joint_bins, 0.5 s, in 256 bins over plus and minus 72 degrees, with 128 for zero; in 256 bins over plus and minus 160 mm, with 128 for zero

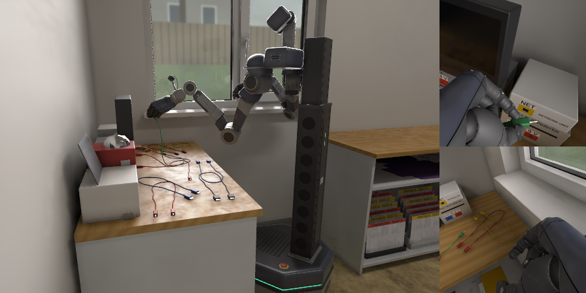R joints 67 51 -55 133 80 -82 58, 365 -95 1044, -10 73 -68, 99 13 0, 19, tips 15 23 125, 15 71 125, 6 43 74, -10 40 66, -21 39 59. L joints -7 35 26 104 -35 -78 72, 570 405 979, 73 1 -68, 1 -100 -1, 0, tips 14 -37 124, 16 -58 125, 7 -45 62, -10 -43 56, -22 -42 51. Torso joints 521. Base. Camera -554 1438 1175, 55 -80 -23, -82 -57 0

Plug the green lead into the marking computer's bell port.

128 128 128 128 128 128 128 51 128 128 128 128 128 128 128 128 128 128 128 128 128 128 128 120 136 126 114 81 111 171 0 128 128 128 128 128 128 128 128 128 128 128 128 128 128 128 129 128 128 128
